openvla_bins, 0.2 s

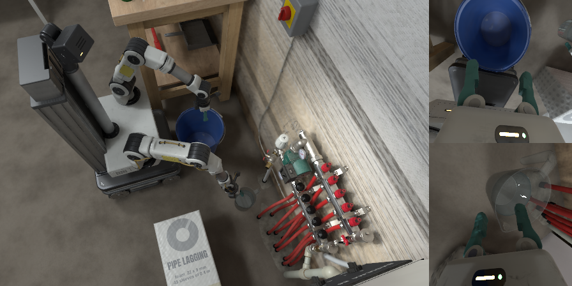R 122 281 1585, 32 45 83, 94 -3 -34, 48. L -58 -157 1450, -4 43 90, 31 86 -40, 72. Camera 1705, 4 -43 -90

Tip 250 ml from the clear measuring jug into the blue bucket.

128 136 143 128 128 128 170 128 128 128 128 128 128 255
